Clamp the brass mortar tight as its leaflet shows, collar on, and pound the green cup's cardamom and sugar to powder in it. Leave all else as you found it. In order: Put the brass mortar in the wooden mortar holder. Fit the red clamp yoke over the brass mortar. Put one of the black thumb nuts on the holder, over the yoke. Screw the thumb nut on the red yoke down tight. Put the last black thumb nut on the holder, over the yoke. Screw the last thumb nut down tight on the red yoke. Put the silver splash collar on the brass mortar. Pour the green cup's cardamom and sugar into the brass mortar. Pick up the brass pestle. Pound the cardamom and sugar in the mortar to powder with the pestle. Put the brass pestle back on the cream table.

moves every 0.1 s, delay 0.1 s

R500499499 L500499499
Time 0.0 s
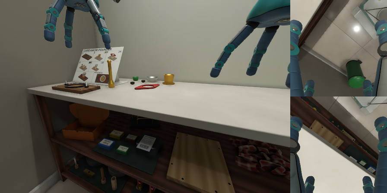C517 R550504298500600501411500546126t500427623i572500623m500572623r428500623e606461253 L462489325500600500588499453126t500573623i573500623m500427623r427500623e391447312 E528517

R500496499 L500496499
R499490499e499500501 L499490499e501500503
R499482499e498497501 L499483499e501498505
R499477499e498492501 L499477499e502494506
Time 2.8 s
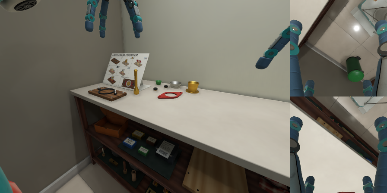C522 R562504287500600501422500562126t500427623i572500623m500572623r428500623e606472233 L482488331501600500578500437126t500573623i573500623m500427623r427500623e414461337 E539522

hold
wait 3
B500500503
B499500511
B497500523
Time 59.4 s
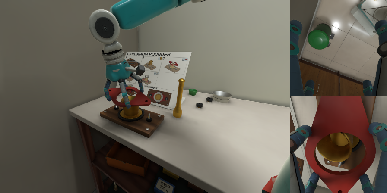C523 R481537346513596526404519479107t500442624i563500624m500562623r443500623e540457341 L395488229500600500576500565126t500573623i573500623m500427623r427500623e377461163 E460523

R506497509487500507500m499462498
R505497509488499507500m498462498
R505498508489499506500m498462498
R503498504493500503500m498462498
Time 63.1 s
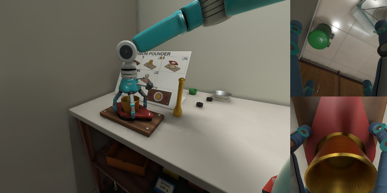C523 R484555351500600500403500476107t500442624i563500624m500562623r443500623e549470345 L395487229500600500576500565126t500573623i573500623m500427623r427500623e377460163 E460523

Ri463499499m496462498r539499495
Ri463499499m496463498r539499495
R501499500i463499499m496463498r538499495
Ri463499499m496463498r538499495
Rt500512501i481499502m498481502r520499500
R501498499t500499500i500500501m500500501r500500501
R501497499t500498500i501500500m500501500r499500500
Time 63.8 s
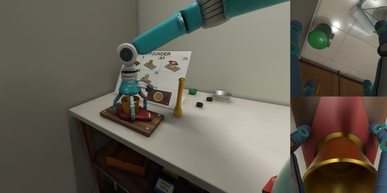C523 R483556351500600500403500476107t500442624i563500624m500562623r443500623e548471345 L395487229500600500576500565126t500573623i573500623m500427623r427500623e377461163 E460523

Rt500497500i502500500m500502500r498500500
Rt500497500i503500500m500503500r497500500
Rt500491500i507500500m500508500r489500500
R500493500r489500500
R500485500i503500500m500502500r493500500
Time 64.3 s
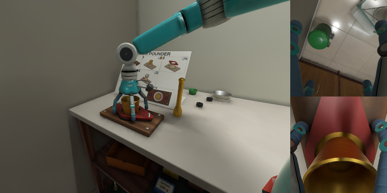C523 R484556351500600500403500476123t500434624i570500624m500570623r434500624e549471345 L395487229500600500576500565126t500573623i573500623m500427623r427500623e377461163 E460523

R500474499t500498499i498500500m500498500
R501464499
R501463500e506479498
R500472500
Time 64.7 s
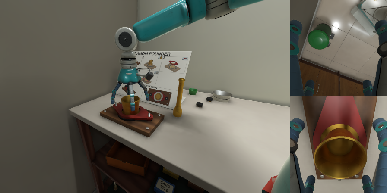C523 R484543351500600500403500476126t500430623i569500624m500569623r430500623e551466345 L395487229500600500576500565126t500573623i573500623m500427623r427500623e377461163 E460523

R500483499
hold
R501497500
hold
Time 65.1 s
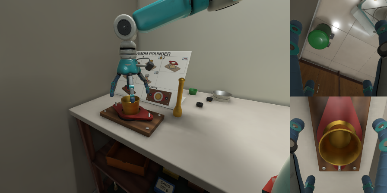C523 R484538351500600500403500476126t500430623i569500624m500569623r430500623e552461344 L395487229500600500576500565126t500573623i573500623m500427623r427500623e377460163 E460523

hold
hold
R500490499t500505500i497500500m500496500r504500500
R500478499t500512500i489500500m500488500r511500500
R500464499t500512500r511500500
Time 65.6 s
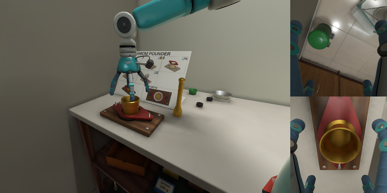C523 R483535351500600500403500476121t500433623i567500624m500567624r432500624e552460344 L395487229500600500576500565126t500573623i573500623m500427623r427500623e377461163 E460523

R501453500t500509500i490500500m500489500r510500500
R503445501t500505500i490500500m500489500r510500500e507476495
R508444502500502500500t500504500i490500500m500489500r511500500e511475494
R521450505500504500500t500505500i490500500m500489500r511500500e522478493
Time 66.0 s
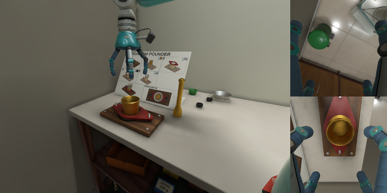C523 R484515352500600500403500476095t500445623i554500624m500553624r445500624e555453342 L395488229500600500576500565126t500573623i573500623m500427623r427500623e377461163 E460523

R537462509500506500500t500506500i490500500m500489500r511500500e534485493
R548480513500509500500t500507500i489500500m500489500r511500500e543493493
R554497515500510500500t500508500i489500500m500489500r511500500e547501492
R557506515500510500500t500508500i494500500m500495500r505500500e547504489
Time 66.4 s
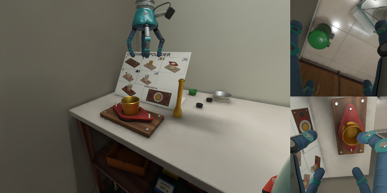C523 R498502356499600500401500485078t500451623i544500624m500542624r457500624e569446340 L395488229500600500576500565126t500573623i573500623m500427623r427500623e377461163 E460523

R557509515500510500500t500509500i494500500m500495500r506500500
R556509515500510499500t500502500i497500499m500497499r503500499
R556509515500510499500t500506499i487500497m500488497r513500497
R556509515500510500500t500504500i498500500m500499500r502500500
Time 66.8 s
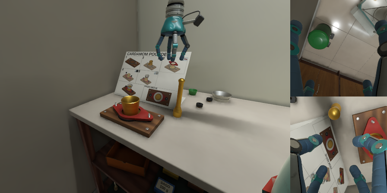C523 R526506364500600500400500503062t500459623i536500623m500534623r464500623e589448334 L395488229500600500576500565126t500573623i573500623m500427623r427500623e377461163 E460523

R556510515500510500500t500505500
R556511515500509500500t500504500i498500500m500499500r502500500
R554514515500509500500i502500500m500502500r498500500
R549524513500509499500m500502500
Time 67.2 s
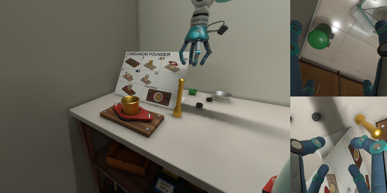C523 R551512371499600500402499517053t500465623i532500623m500532623r468500623e605451326 L395488229500600500576500565126t500573623i573500623m500427623r427500623e377461163 E460523

R542534511500508499500
R529545507500505500500
R517552504500503500500
R508552501
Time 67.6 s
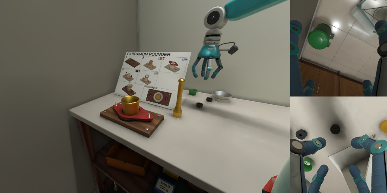C523 R566526376500600500404500527055t500466623i534500623m500534623r466500623e610453322 L395488229500600500576500565126t500573623i573500623m500427623r427500623e377461163 E460523

R502546500e489506512
R500534499501500500500
R500521500
R501511499
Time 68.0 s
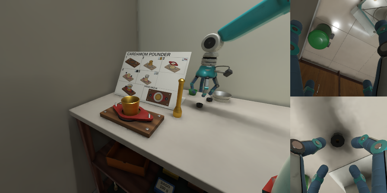C523 R567547376500600500404500528055t500466623i534500623m500534623r466500623e606457327 L395488229500600500576500565126t500573623i573500623m500427623r427500623e377461163 E460523

hold
hold
hold
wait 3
R500498500
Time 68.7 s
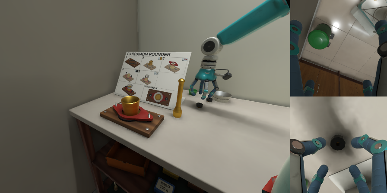C523 R567549376500600500404500528055t500466623i534500623m500534623r466500623e605458328 L395488229500600500576500565126t500573623i573500623m500427623r427500623e377461163 E460523

hold
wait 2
R501508501
R501517501
R501523501
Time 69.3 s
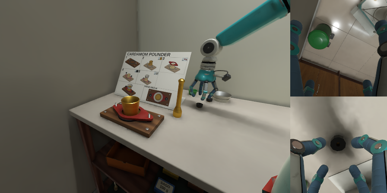C523 R567551377500600500404500528055t500466623i534500623m500534623r466500623e605458328 L395488229500600501576500565126t500573623i573500623m500427623r427500623e377461163 E460523

R501523500
R500519499
R500512499
R501505500
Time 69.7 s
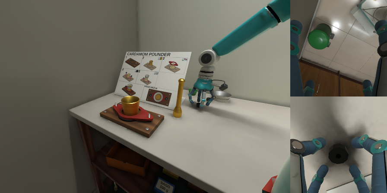C523 R567561377500600500404500528055t500466623i534500623m500534623r466500623e601462331 L395488229500600500576500565126t500573623i573500623m500427623r427500623e377461163 E460523

hold
R500499499
hold
Rt500504500i496500500m500496500r504500500
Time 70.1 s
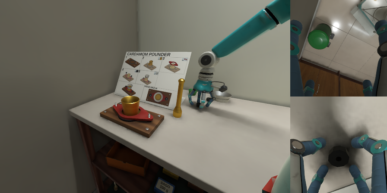C523 R567562377500600500404500528055t500466623i534500623m500534623r466500623e601463332 L395488229500600500576500565126t500573623i573500623m500427623r427500623e377461163 E460523

Rt500505500i495500500m500495500
Rr505500500
Rt500505500i495500500m500495500r505500500
Rt500505500i495500500m500495500r505500500
